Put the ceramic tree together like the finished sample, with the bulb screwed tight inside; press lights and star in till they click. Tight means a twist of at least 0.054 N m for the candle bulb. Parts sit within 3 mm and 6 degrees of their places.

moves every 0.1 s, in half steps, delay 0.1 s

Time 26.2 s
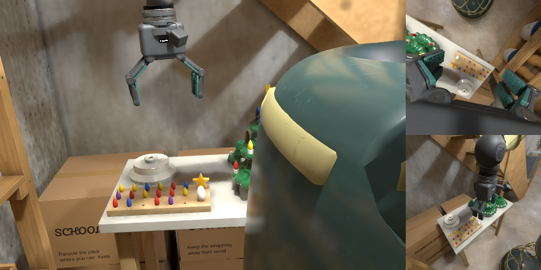C521 R480545419500600499403500475112e590440403

hold
R500496500
R500482500e500482500
R500466500e500464500
R500452498e500454498
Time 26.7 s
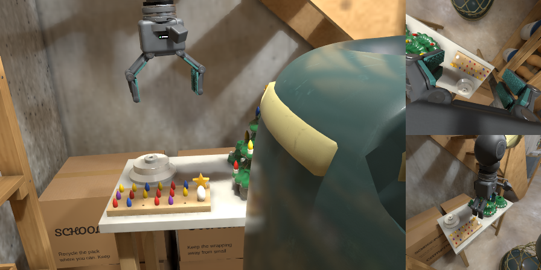C521 R480542419500600499403500475112e590439402

R500448498e503456496
R500450500e502458498
R500460500e500460500
R498462500e498460500
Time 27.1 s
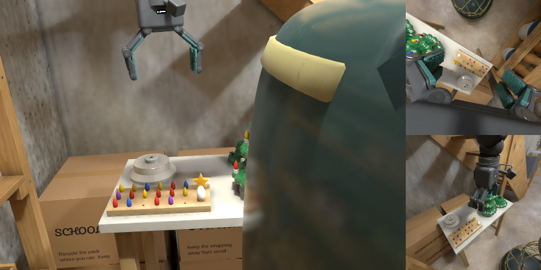C521 R480531419500600499403500475112e591429402

R498464500e498460502
R500474500e497464506
hold
R500500500
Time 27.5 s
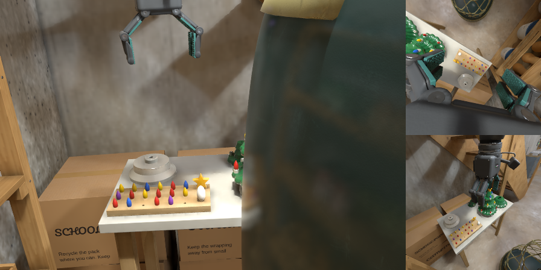C521 R480525419500600499403500475112e590421402

hold
hold
hold
B498500502
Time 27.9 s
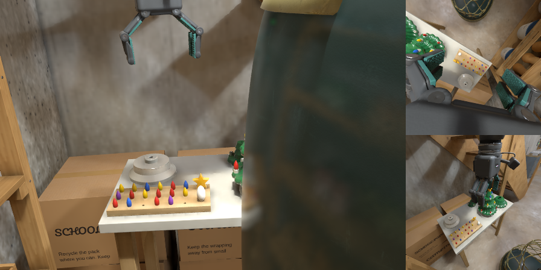C521 R480525419500600499403500475112e590421403

B488500512
B472499528
R500496490 B460498542
R498494487 B454498547
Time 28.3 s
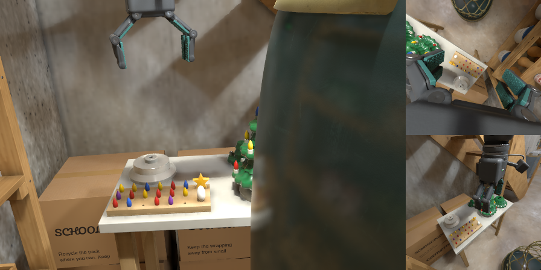C521 R476525407500600499405500469112e588421399

R497498495 B456498543
B465499534
B482500518
R501502509
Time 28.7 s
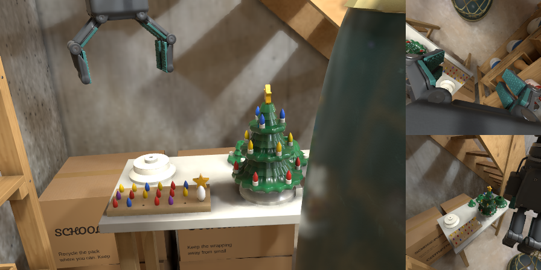C521 R470524380500600500409500458112e581420385

hold
hold
hold
hold
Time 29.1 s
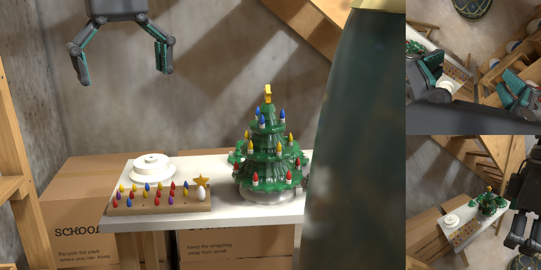C521 R470525381500600499409500458112e581421384

hold
hold
hold
hold
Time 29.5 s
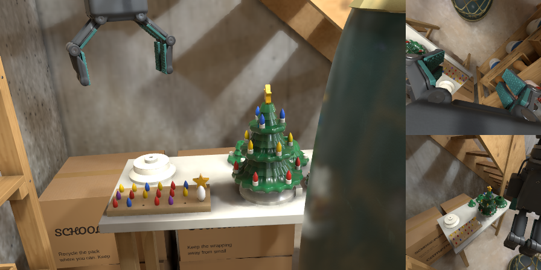C521 R470525381500600499409500458112e581421384

R503510509500490500460
R508524521500478500460
R514544540500458500460
R519560557500438500500e514554585
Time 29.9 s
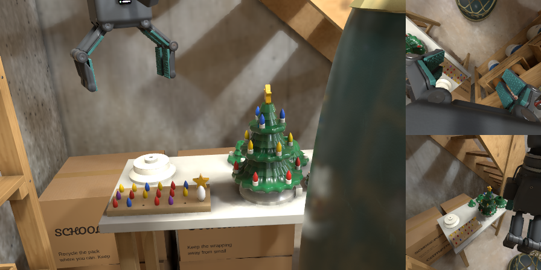C521 R471528384500600500415500448112e581422387

R525578571500422500500e520574607
R528588581500412500460e523584609
R530592583502408501460e527590605
R530592581502408501465e530594596
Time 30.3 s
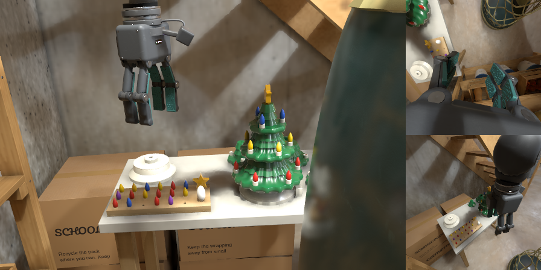C521 R476543397501600499453499412069e586437409

R530592581502406501500e530596588
R530592583503406499500e531596578
R530592583503406499500e532596569
R530592583500406500500e535596562
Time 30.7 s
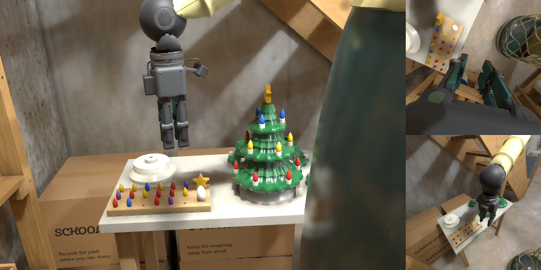C521 R483566418501600500530500405034e592458428

R530590583500408500500e535592554
R530594581502408501500e533590547
R526592574502416501500e527582538
R523586564502426501500e520572530
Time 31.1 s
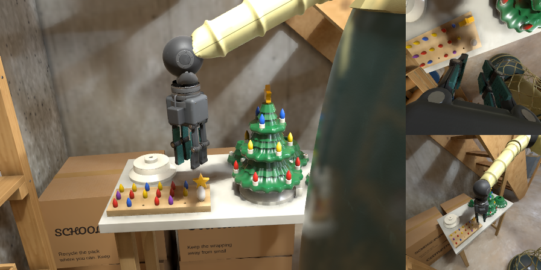C521 R489586435500600499584499446034e600479441

R515570543502452501500e510552520
R506550519502478501500e501532511
R501528504502492501500e496516505
R500514500
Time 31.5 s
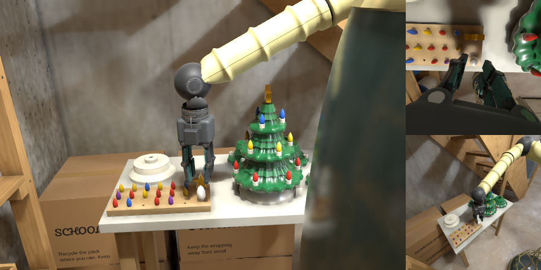C521 R492600443500600499597500474034e602492446

R500506500
hold
hold
hold
hold
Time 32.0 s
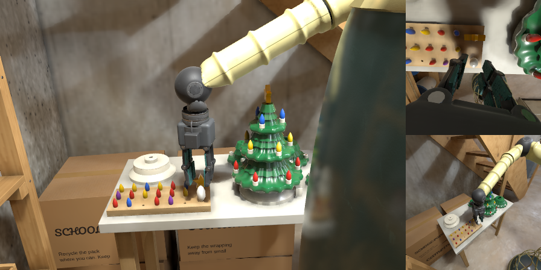C521 R492602443500600500597500474034e602493446

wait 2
R501510498
R501524496
R501542496
R501552498e485530508
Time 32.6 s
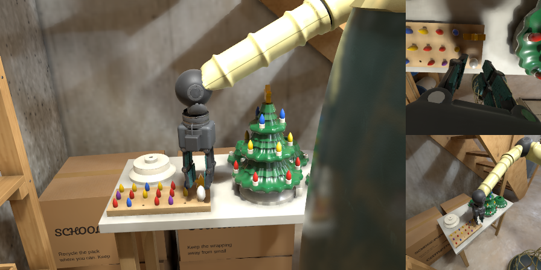C521 R493604443500600500597500474034e601494446

R498544499e489528507
R498530499e494516504
R500514500e495508503
R501508498500500500481e497504501
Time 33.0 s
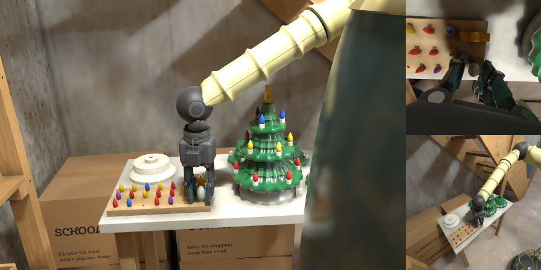C521 R492613443500600500597500474034e599499447

Re500500500
hold
hold
R500496500
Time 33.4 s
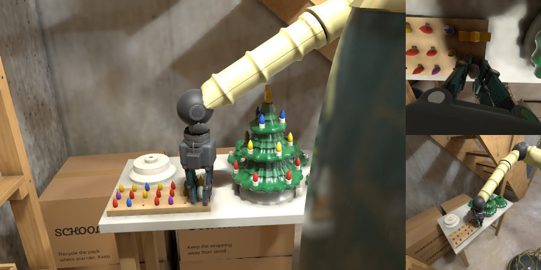C521 R493615443500600500597500474019e599499448

R500484500500500500495
R498466499e508486496
R495442503501496498500e511474493
R484426510501490498500e505470491
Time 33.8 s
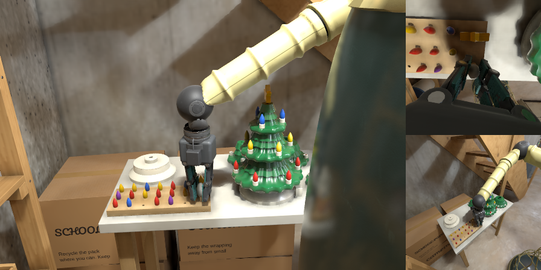C521 R493611443500600500597500474019e600497447

R455432529500476500500e481482494
R425450549500458500500e450504498
R404468569500444500500e426524501
R399478583502438501500e418536500
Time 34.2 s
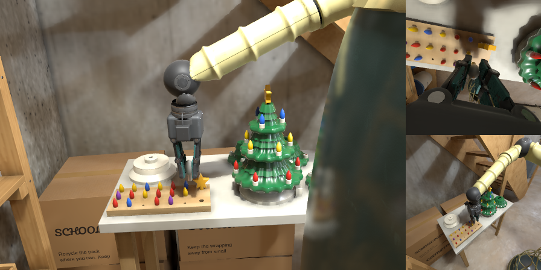C521 R484597449500600500600500493019e595494446

R411484597502434501500e422544500
R426490610502432501500e427550499
R440498619502434501500e434554497
R455506613504442501500e439548495
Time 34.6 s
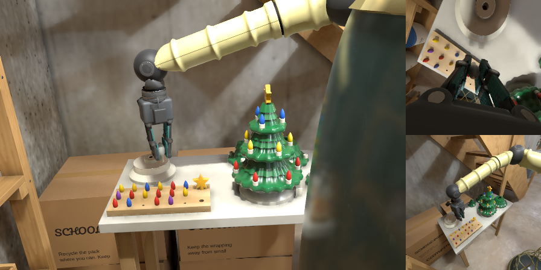C521 R464593470501600498591500541019e578504446

R471514587504456501500e451540495
R482520555504472501500e468534496
R491522527504486501500
R499516510
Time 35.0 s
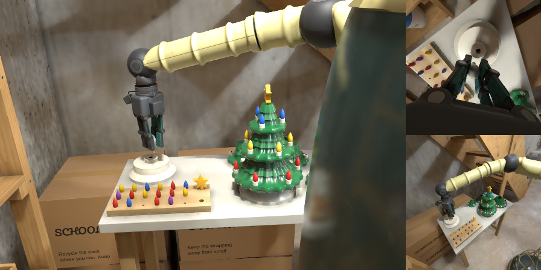C521 R457596489500600499573501569019e567514445

hold
R501504498
hold
hold
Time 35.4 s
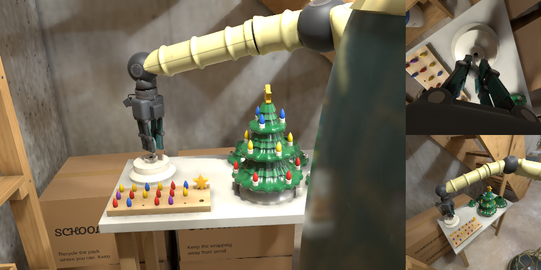C521 R457598490500600500571500570019e566515445

hold
hold
hold
R499500502
R496502505
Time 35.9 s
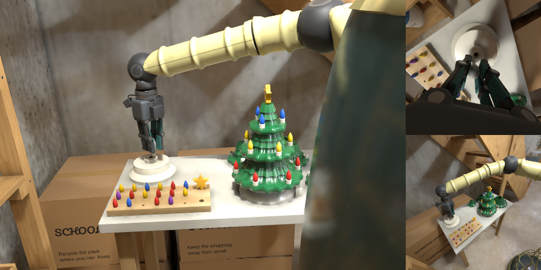C521 R457598490500600500571500570019e566515445

R494504506
R492504506
R491504508
R493504508
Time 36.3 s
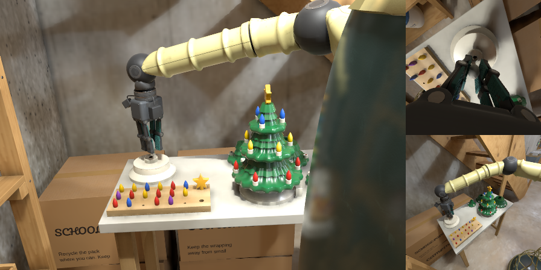C521 R455599492500600500571500570019e564516445

R494504506
R493502508
R496504507
R497508503
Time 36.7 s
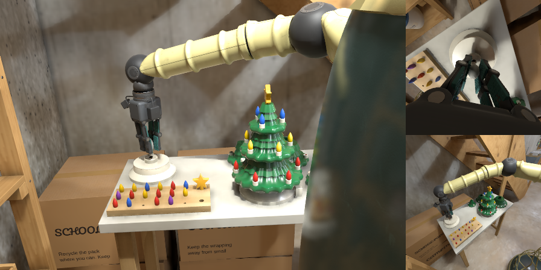C521 R454600493500600500571500570019e562517444

R497510501
R500510500
R501510498
R500512500
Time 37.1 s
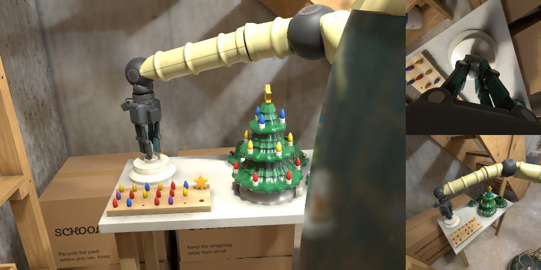C521 R454602494500600500571500570019e561519444

R500510500
R500504500
hold
hold
R500500500500544500500e486468491
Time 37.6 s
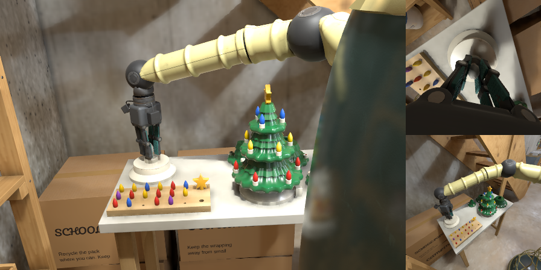C521 R454604493500600500571500570019e561519444

R500500500502586501500
R500500500503602499500
R502500501500604500500
R502500501500602500500
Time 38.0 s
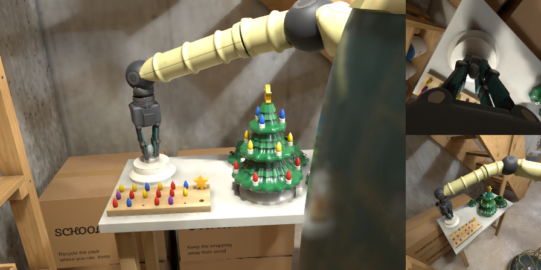C521 R453604493500600500596500526019e558513442

R502500501501602498500e490486492
R502500501500604500500
R504500501500604500500
R504500501500606500500e488482492
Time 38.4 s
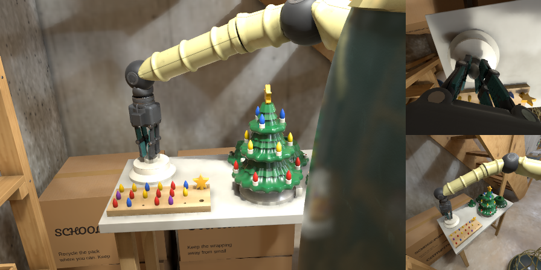C521 R453604493499600500587500451019e556510441

R503500499500608500500
R504498499500608500500e490482492
R504498499500606500500
R504498499500606500500
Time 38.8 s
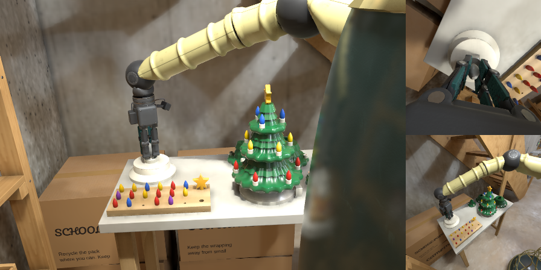C521 R453604494499600500525500403018e553506439

R503498499501608498500e482480486
R503498499501608498500
R503498499500608500500
R503498499500608500500e483480486
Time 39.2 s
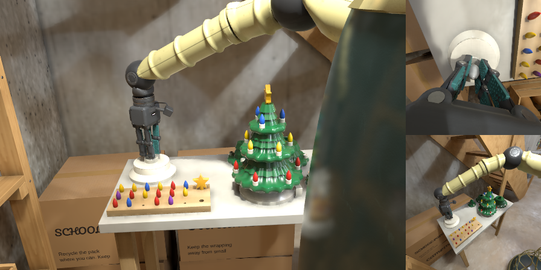C521 R453604494500600500447500415018e550501436

R503498499500606500500
R503498499500608500500
R503498499500608500500
R503498499500608500500e478482482
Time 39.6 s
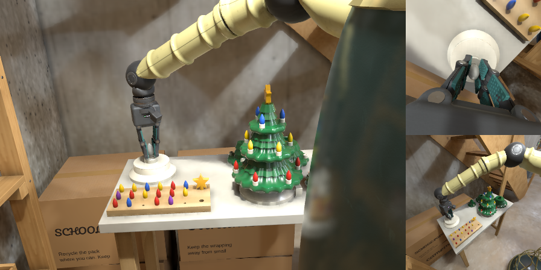C521 R453604494500600500402500481018e545497433

R503498499500610500500
R501498498500614500500
R501498498500614500500e475482475
R501498498502612501500
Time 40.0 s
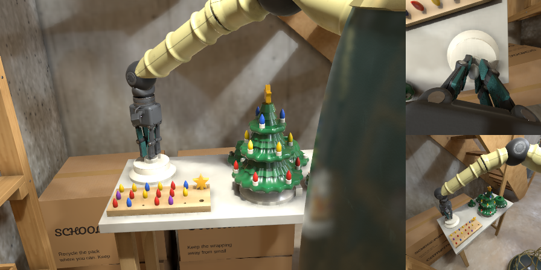C521 R453605494500600500420500560018e540493428

R503498499502612501510
R501496498500584500500
R500496500500536500500e494496494
hold
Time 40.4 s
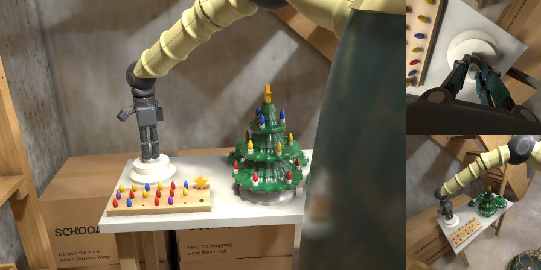C521 R454605493500600500484500599029e534490423

hold
R499500497501470498500
R499500497501426498500
R500500500500396500500e532512525
